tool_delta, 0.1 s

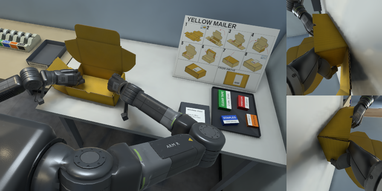R -84 678 619, 22 63 75, -96 0 28, 6, tips 15 38 123, 21 59 123, 4 59 124, -13 59 121, -28 60 109. L -298 682 668, 16 56 81, -98 0 19, 0, tips 17 -39 105, 19 -54 106, 6 -45 63, -10 -43 56, -22 -42 51. Base. Camera 712, 2 77 64, 100 -3 0

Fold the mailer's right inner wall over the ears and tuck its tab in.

R508499506498498498494t501510497i499500500m500497499r500499500l500500500 L507502506500498500500t503486491i503513492m500500500r500501500l500500500
